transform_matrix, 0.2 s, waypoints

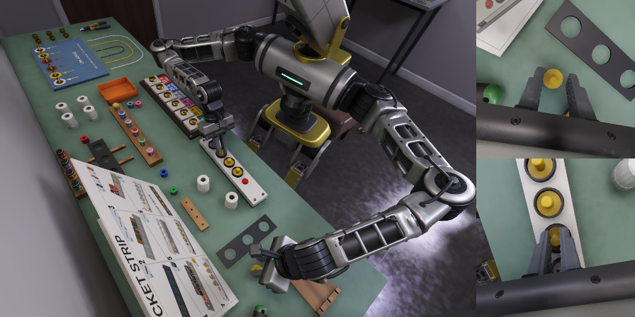R 314 -91 55, 9 37 -93, 97 -23 0, 12. L 530 235 52, 11 -36 -93, -96 -29 0, 30. Base. Camera 720 251 696, -51 -34 -79, -64 76 9
right matrix: 0.212 0.973 0.090 0.314 0.902 -0.230 0.366 -0.091 0.377 0.004 -0.926 0.055; gripper: 0.012
left matrix: 0.263 -0.958 0.110 0.530 -0.888 -0.285 -0.360 0.235 0.376 -0.003 -0.927 0.052; gripper: 0.030
base: 0.000 0.000 0.000

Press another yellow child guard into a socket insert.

right matrix: 0.211 0.973 0.091 0.314 0.902 -0.230 0.365 -0.091 0.376 0.005 -0.926 0.056; gripper: 0.000
left matrix: 0.263 -0.958 0.111 0.529 -0.888 -0.285 -0.359 0.236 0.376 -0.004 -0.927 0.048
